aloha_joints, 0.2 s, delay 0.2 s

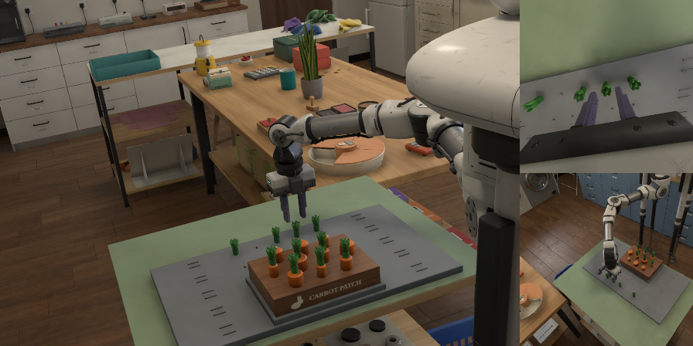R joints 33 95 -103 67 -80 80 42, 880 -12 80, 1 -1 -100, -18 -98 0, 32. Torso joints 674. Base. Camera -287 671 784, 82 -42 -39, -50 -86 -12
[0.584, 1.665, -1.805, 1.169, -1.398, 1.392, 0.736, 0.29, 0.674, 0.000, 0.000, 0.000]

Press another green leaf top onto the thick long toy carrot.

[0.578, 1.620, -1.833, 1.160, -1.425, 1.350, 0.737, 0.29, 0.674, 0.000, 0.000, 0.000]
